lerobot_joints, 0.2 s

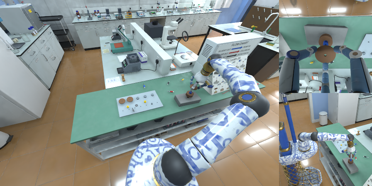R joints 70 58 68 69 -50 76 -80, 545 -340 177, 15 2 -99, 33 94 7, 52, tips 0 -34 146, 29 16 146, -30 17 146. Torso joints 508. Base. Camera 19 143 732, 67 -7 -74, -10 -99 0
{"j1.pos": 70.0, "j2.pos": 57.8, "j3.pos": 68.2, "j4.pos": 68.9, "j5.pos": -49.7, "j6.pos": 75.7, "j7.pos": -80.2, "grip.pos": 36, "thumb_x.pos": 0.0, "thumb_y.pos": -34.0, "thumb_z.pos": 146.3, "index_x.pos": 29.2, "index_y.pos": 16.2, "index_z.pos": 146.5, "middle_x.pos": -29.8, "middle_y.pos": 17.0, "middle_z.pos": 146.2, "t1.pos": 508.4, "forward.pos": 0.0, "left.pos": 0.0, "turn_left.pos": 0.0}

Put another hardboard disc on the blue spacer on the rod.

{"j1.pos": 69.8, "j2.pos": 58.1, "j3.pos": 67.8, "j4.pos": 69.2, "j5.pos": -49.8, "j6.pos": 75.5, "j7.pos": -80.0, "grip.pos": 26, "thumb_x.pos": 0.0, "thumb_y.pos": -25.0, "thumb_z.pos": 143.8, "index_x.pos": 19.8, "index_y.pos": 9.8, "index_z.pos": 143.5, "middle_x.pos": -19.3, "middle_y.pos": 10.9, "middle_z.pos": 143.1, "t1.pos": 508.4, "forward.pos": 0.0, "left.pos": 0.2, "turn_left.pos": 0.0}
